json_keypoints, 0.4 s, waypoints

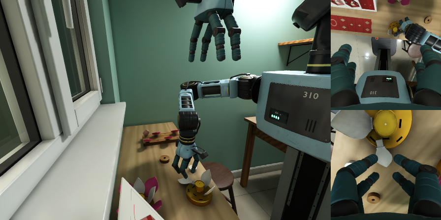R 409 -162 77, 1 -2 -100, 90 43 0, 26, tips 19 -21 131, 19 21 131, -19 21 131, -19 -21 131. L 411 -28 512, 0 0 -100, 0 -100 0, 112, tips 19 66 131, 19 -66 131, -19 -66 131, -19 66 131. Base. Camera 631 314 498, -27 -92 -30, -96 29 -3
{"right": {"points": [408.3, -159.2, 196.6, 388.6, -171.7, 76.7, 429.8, -152.2, 76.6], "thumb": [18.8, -20.9, 131.3], "index": [18.6, 20.9, 131.0], "middle": [-18.6, 20.5, 131.0], "ring": [-18.6, -20.7, 130.9]}, "left": {"points": [411.5, -28.5, 631.7, 411.3, -94.1, 511.6, 411.3, 37.6, 511.8], "thumb": [18.6, 66.1, 131.0], "index": [18.6, -66.1, 131.0], "middle": [-18.6, -66.1, 131.0], "ring": [-18.6, 66.1, 131.0]}, "base": [0.0, 0.0, 0.000]}

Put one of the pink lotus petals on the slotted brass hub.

{"right": {"points": [400.0, -194.9, 226.2, 356.5, -202.7, 106.4, 443.1, -192.3, 106.0], "thumb": [18.9, -41.9, 131.3], "index": [18.6, 41.7, 131.1], "middle": [-18.6, 41.5, 131.0], "ring": [-18.6, -41.7, 131.0]}, "left": {"points": [411.3, -28.6, 631.7, 411.2, -94.1, 511.6, 411.2, 37.6, 511.9]}}
